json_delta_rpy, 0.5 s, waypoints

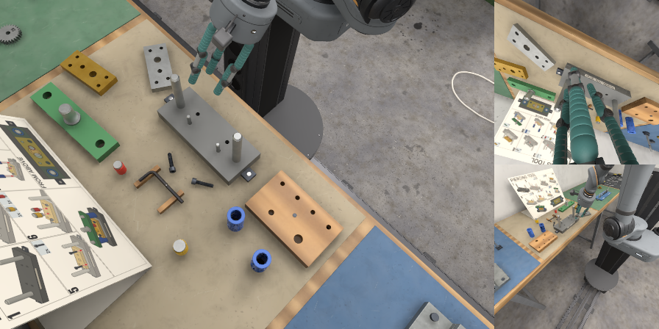R 58 -366 961, -16 -38 -91, 40 82 -42, 47. Base. Camera 405 -645 1564, -24 31 -92, 71 70 5

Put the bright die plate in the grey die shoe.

{"arm": {"position": {"x": -95.5, "y": -1.6, "z": -15.1}, "rotation": {"roll": 14.9, "pitch": -5.2, "yaw": -4.4}, "grip": 0.68}}
